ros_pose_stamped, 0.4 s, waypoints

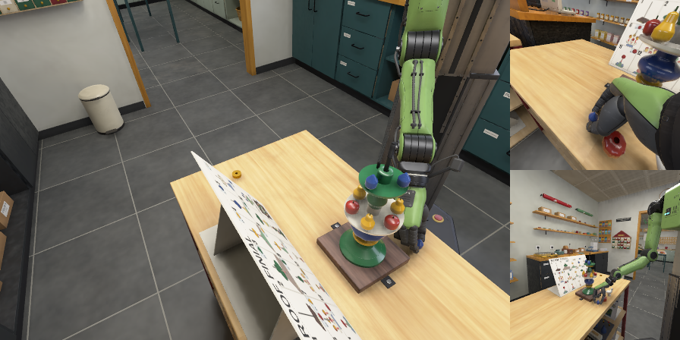R 501 -86 787, 16 38 -91, 92 -39 0, 10, tips 15 29 125, 15 65 126, 6 44 74, -10 40 66. Camera 975 -286 1403, -68 -28 -67, -31 95 -8
pose: {position: {x: 0.5010, y: -0.0860, z: 0.7869}, orientation: {x: -0.817, y: -0.538, z: -0.173, w: 0.116}}
gripper: {position: 0.0105}
thumb: {thumb_x: 0.0148, thumb_y: 0.0290, thumb_z: 0.1246}
index: {index_x: 0.0153, index_y: 0.0651, index_z: 0.1258}
middle: {middle_x: 0.0062, middle_y: 0.0438, middle_z: 0.0742}
ring: {ring_x: -0.0099, ring_y: 0.0402, ring_z: 0.0656}

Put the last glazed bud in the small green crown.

pose: {position: {x: 0.5008, y: -0.0863, z: 0.7868}, orientation: {x: -0.818, y: -0.536, z: -0.173, w: 0.115}}
gripper: {position: 0.0000}
thumb: {thumb_x: 0.0158, thumb_y: 0.0335, thumb_z: 0.1238}
index: {index_x: 0.0163, index_y: 0.0563, index_z: 0.1260}
middle: {middle_x: 0.0061, middle_y: 0.0441, middle_z: 0.0740}
ring: {ring_x: -0.0099, ring_y: 0.0398, ring_z: 0.0658}
